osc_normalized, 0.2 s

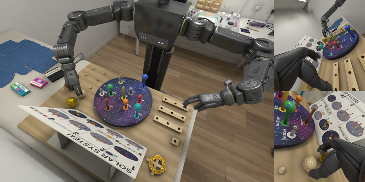R 575 -227 919, -1 0 -100, 68 73 -1, 53, tips 13 7 105, 20 72 105, 5 72 105, -8 34 56, -18 33 50. L 456 336 1011, 14 -29 -95, -42 85 -33, 74, tips 13 4 104, 20 -82 105, 5 -83 105, -9 -34 56, -18 -33 49. Base. Camera 847 221 1488, -57 -23 -79, -45 89 6

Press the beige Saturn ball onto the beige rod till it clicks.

[0.001, 0.003, 0.001, 0.000, 0.000, 0.000, -0.33, 0.000, 0.000, 0.000, 0.000, 0.000, 0.000, 0.000, 0.000, 0.000, 0.000, 0.000, 0.000, 0.000, 0.000, 0.000, 0.000, 0.000, 0.000, 0.000, 0.000, 0.000, -0.84, 0.000, 0.000, 0.000, 0.000, 0.000, 0.000, 0.000, 0.000, 0.000, 0.000, 0.000, 0.000, 0.000, 0.000, 0.000, 0.000, 0.000, 0.000]
